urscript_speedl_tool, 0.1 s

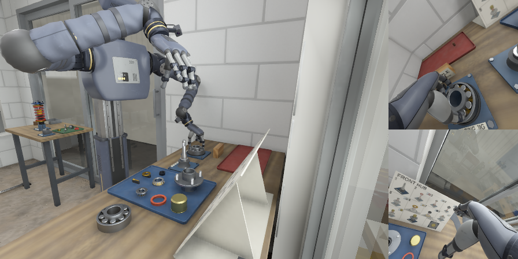R -48 8 541, 0 100 0, 74 0 -67, 96, tips 15 -12 123, 21 106 124, 4 106 125, -13 107 122, -28 104 102. L 20 372 1080, 0 100 0, -94 0 33, 45, tips 15 -5 125, 15 -87 126, 6 -45 64, -10 -42 57, -22 -42 52. Base. Camera 426, 0 24 97, 100 -2 0

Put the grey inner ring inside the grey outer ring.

speedl(in_tool([0.000, 0.000, 0.000, 0.00, 0.00, 0.00]), a=5) # right
rq_move(0) # right
set_thumb([0.000, 0.000, 0.000]) # right
set_index([0.000, 0.000, 0.000]) # right
set_middle([0.000, 0.000, 0.000]) # right
set_ring([0.000, 0.000, 0.000]) # right
set_little([0.000, 0.000, 0.000]) # right
speedl(in_tool([0.000, 0.000, 0.000, 0.00, 0.00, 0.00]), a=5) # left
rq_move(106) # left
set_thumb([-0.001, -0.036, 0.001]) # left
set_index([0.000, 0.000, 0.000]) # left
set_middle([0.000, -0.006, 0.014]) # left
set_ring([0.001, 0.017, 0.041]) # left
set_little([-0.002, -0.010, -0.014]) # left
set_base([0.000, 0.000, 0.00])
